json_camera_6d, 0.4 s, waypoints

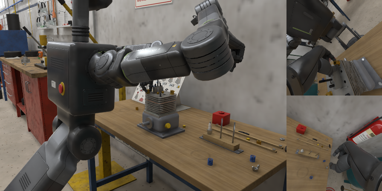R 303 -98 873, 1 97 25, 93 -10 36, 15, tips 15 26 124, 15 68 125, 6 43 74, -10 41 66, -21 40 59. L 25 -30 1203, 17 98 4, 76 -16 63, 3, tips 15 -35 124, 15 -62 125, 7 -44 64, -10 -42 56, -22 -41 51. Base. Camera 1233, -1 -97 -24
{"right": {"position": [0.303, -0.098, 0.873], "rotation": [-0.372, -0.227, 0.900, 0.928, -0.098, 0.359], "gripper": 0.015, "thumb": [0.015, 0.026, 0.124], "index": [0.015, 0.068, 0.125], "middle": [0.006, 0.043, 0.074], "ring": [-0.010, 0.041, 0.066], "little": [-0.021, 0.040, 0.059]}, "left": {"position": [0.025, -0.030, 1.203], "rotation": [-0.627, 0.077, 0.775, 0.760, -0.162, 0.630], "gripper": 0.003, "thumb": [0.015, -0.035, 0.124], "index": [0.015, -0.062, 0.125], "middle": [0.007, -0.044, 0.064], "ring": [-0.010, -0.042, 0.056], "little": [-0.022, -0.041, 0.051]}, "base": [0.000, 0.000, 0.000]}

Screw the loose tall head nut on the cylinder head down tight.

{"right": {"position": [0.302, -0.099, 0.874], "rotation": [-0.361, -0.226, 0.905, 0.932, -0.097, 0.348], "gripper": 0.015, "thumb": [0.015, 0.026, 0.124], "index": [0.015, 0.067, 0.125], "middle": [0.006, 0.043, 0.074], "ring": [-0.010, 0.041, 0.066], "little": [-0.021, 0.040, 0.059]}, "left": {"position": [0.024, -0.030, 1.204], "rotation": [-0.525, 0.057, 0.849, 0.838, -0.141, 0.527], "gripper": 0.000, "thumb": [0.016, -0.049, 0.119], "index": [0.018, -0.048, 0.120], "middle": [0.007, -0.045, 0.062], "ring": [-0.010, -0.043, 0.056], "little": [-0.022, -0.042, 0.051]}, "base": [0.000, 0.000, 0.000]}
